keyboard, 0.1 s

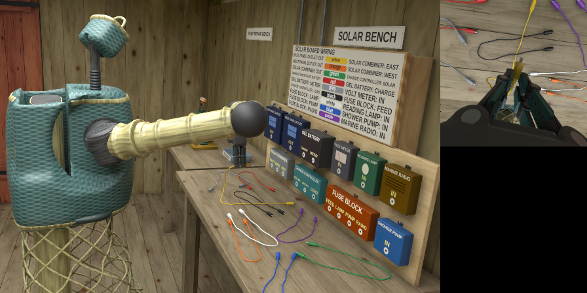R 115 525 1740, 11 99 2, 12 0 -99, 13. Base. Camera 726, 1 26 97, 100 -5 0

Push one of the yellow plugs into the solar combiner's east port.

> a7 r22 s6 x13
